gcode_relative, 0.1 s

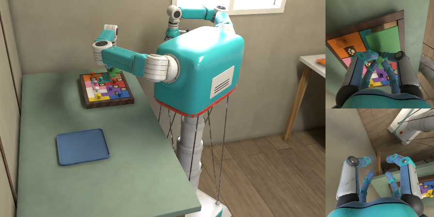R 385 -278 174, 0 1 -100, 12 99 1, 44, tips 0 -29 123, 28 0 123, 0 29 123, -29 0 123. L 546 63 105, 1 1 -100, -4 -100 -1, 14, tips 0 14 122, 13 0 121, 0 -14 121, -14 0 121. Base. Camera -753 1245 993, 51 -66 -55, -77 -64 6

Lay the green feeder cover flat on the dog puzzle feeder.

T2 G91 G1 X0.5 Y-2.1 Z-8.9 A0.0 B0.0 C0.0 S0.0
